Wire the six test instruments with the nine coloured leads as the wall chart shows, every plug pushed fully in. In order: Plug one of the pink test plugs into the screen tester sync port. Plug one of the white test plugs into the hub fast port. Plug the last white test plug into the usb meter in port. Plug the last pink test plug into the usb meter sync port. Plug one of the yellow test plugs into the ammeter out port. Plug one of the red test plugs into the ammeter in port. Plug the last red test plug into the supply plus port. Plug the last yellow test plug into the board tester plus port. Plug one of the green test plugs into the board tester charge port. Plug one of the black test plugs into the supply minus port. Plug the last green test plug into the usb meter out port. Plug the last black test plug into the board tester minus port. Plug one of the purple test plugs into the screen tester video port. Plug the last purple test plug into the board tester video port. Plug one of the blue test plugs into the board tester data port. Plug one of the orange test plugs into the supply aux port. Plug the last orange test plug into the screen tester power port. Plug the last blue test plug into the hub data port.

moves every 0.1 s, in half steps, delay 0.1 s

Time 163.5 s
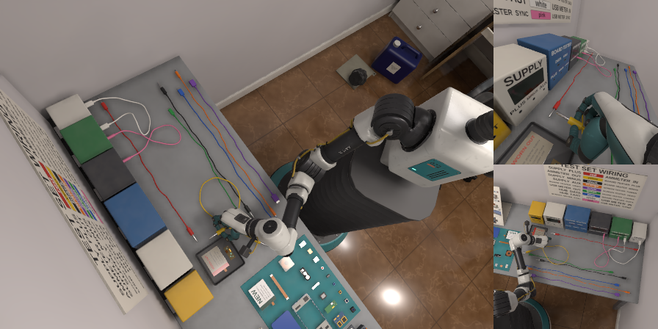C569 R533766271468591473435500576002t519534606i520558608m507546562r490544555l478542550e606749329

R496500502
hold
hold
hold
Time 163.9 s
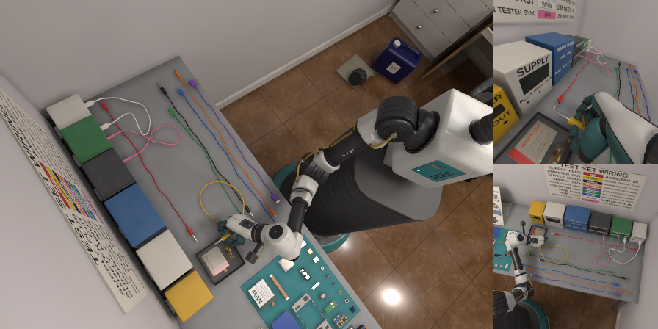C569 R535767269469591472433500575002t519534606i520558608m507546562r490544555l478542550e610749326

hold
hold
hold
hold
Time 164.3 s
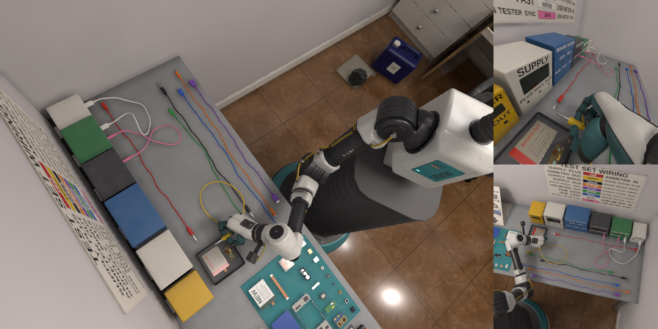C569 R536766268469591472433500575002t519534606i520558608m507546562r490544555l478542550e611749326

R501498496
R505506467
R508516438
R507520428
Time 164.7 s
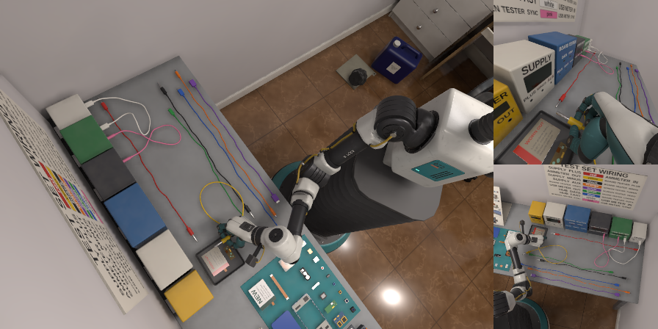C569 R536767265469591472433500575002t519534606i520558608m507546562r490544555l478542550e611749323

R508516438
R504508465499502502500
R503500488
hold
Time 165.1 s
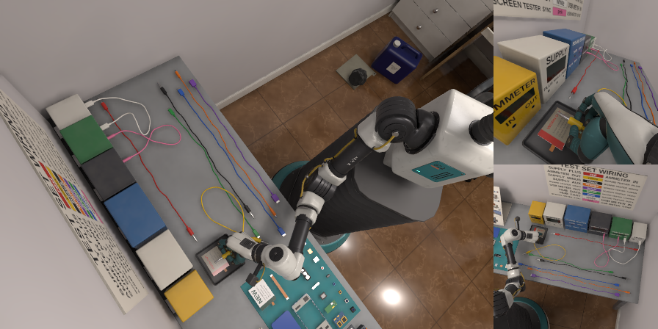C569 R537771254468591472434500575002t519534606i520558608m507546562r490544555l478542550e614746312

hold
hold
hold
R482510483500502500500
R463522466500504500500
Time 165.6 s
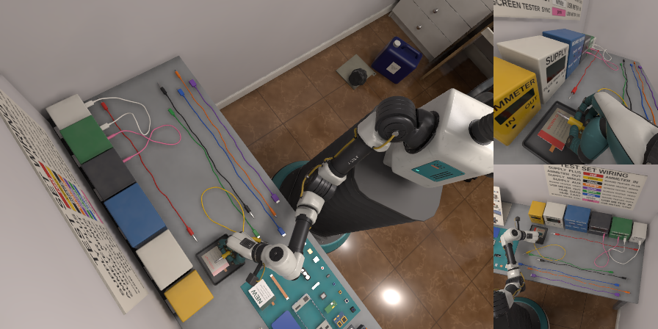C569 R537771254468591472434500575002t519534606i520558608m507546562r490544555l478542550e614746312

R453524459
R460516463500502500500t501507497i501490493m500499501r500500501l500500501
R469506474t501509496i501489492
R481498485t501511495i502487492
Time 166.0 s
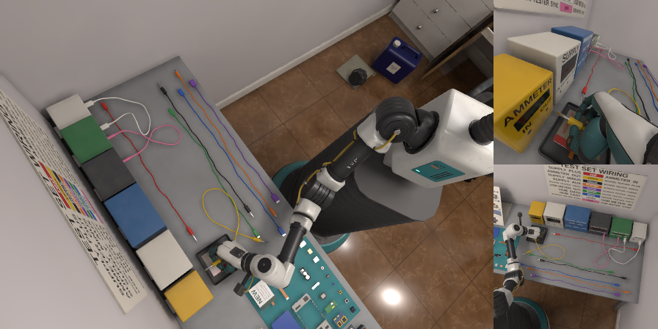C569 R528776247468591473436500577002t519534606i519558607m507545562r490544555l478542550e609741304

R489494491t501510496i502489493
R493496493t501505498i502493496m500501499r500500499
R494496494
R495496497500502500500
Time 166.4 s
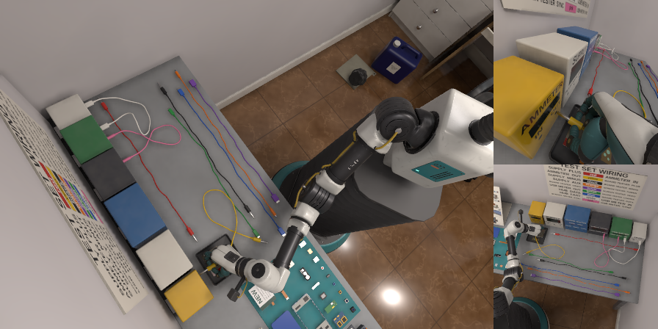C569 R525776244468591473436500577002t519534606i518557607m507545563r490544556l478542551e607738301

Ri501492495
R500494500
hold
hold
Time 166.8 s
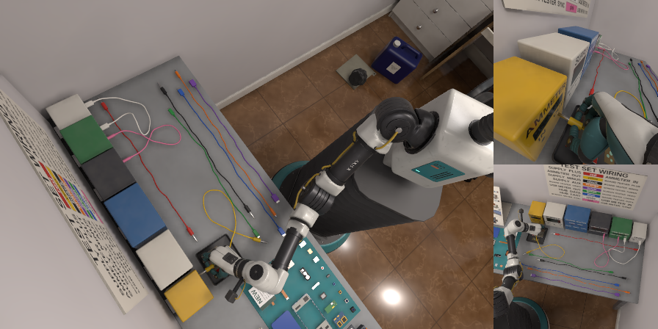C569 R524776244468591473436500577002t519534606i519558607m507546562r490543555l478542551e607737300

hold
R497494501500504500500
R491494499500508500500
R491492496499508502500
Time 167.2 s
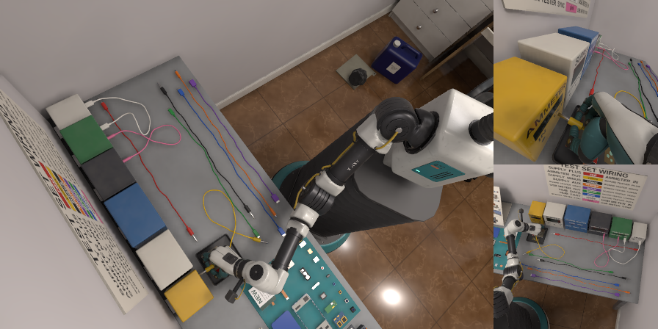C569 R524776244468591474437500578002t519534606i519557607m507546562r490543555l478542551e606736299

R491494496
R493494496500502500500i501493496m500499501
R493494493t501507498i501492496
R493496488t502509497i502490495
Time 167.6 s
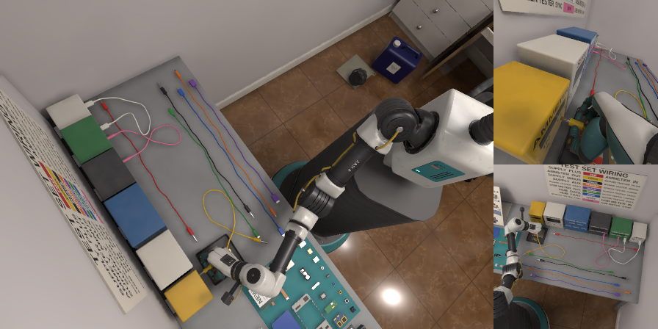C569 R522775243466591475440500580002t518534606i519557607m507545562r490543555l478542551e605734297

R493494486t502511495i502489493
R492496490t503513494i503487492
R490494493t503514493i503486491
R489494491t503515492i503484489
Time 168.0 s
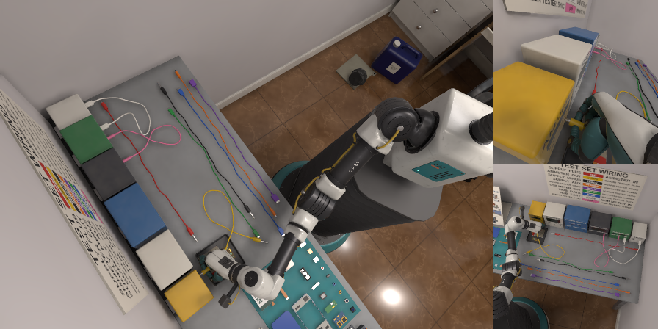C569 R520776242466591475440500580001t518534606i518557607m507545563r490543555l478542551e604732294

R490494486
R488492485i503484489
R484492484
R487492487
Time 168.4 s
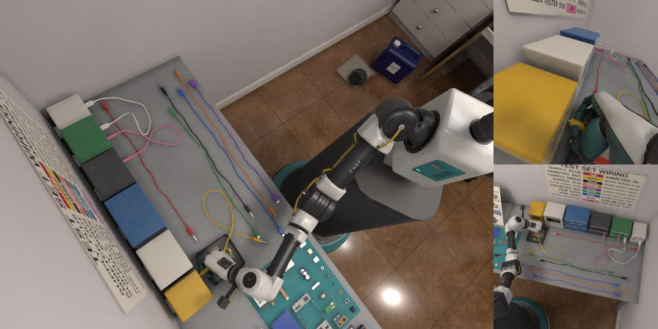C569 R519775241466591475440500580001t517535605i519557607m507545563r490543555l478542551e603730293

R493492486
R496492488
hold
hold
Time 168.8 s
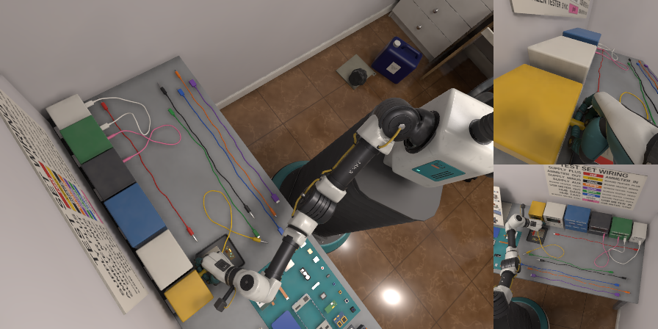C569 R518775240466591476441500580001t517535605i519558607m507545563r490543555l478542551e602728291

R497494493t504511495i502487492
R501496498t501504499i500495498
Rt500499500i500501500
Rt499497501i499503500
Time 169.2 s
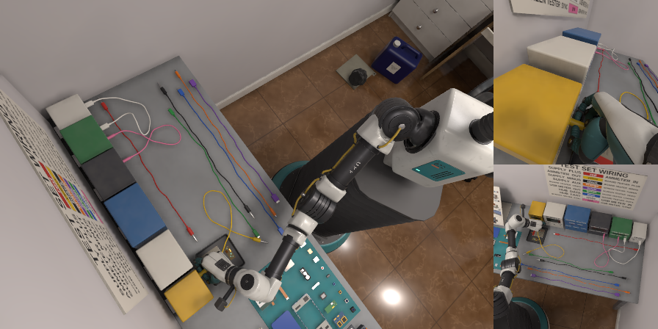C569 R518775240466591475440500580001t517535605i520558608m507545563r490543555l478542551e602728292

R501496498t500495500i500504500
hold
R505496503t500499500i500502500
Rt501500500i499502500m500499503r500498502l501499502
